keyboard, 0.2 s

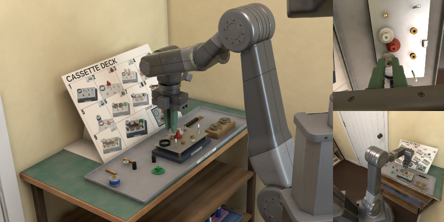R -10 645 1348, 0 100 1, 80 0 -60, 12. Base. Camera 1531, -2 40 92, 100 4 0

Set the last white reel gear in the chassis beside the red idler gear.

> a1 f4 x4
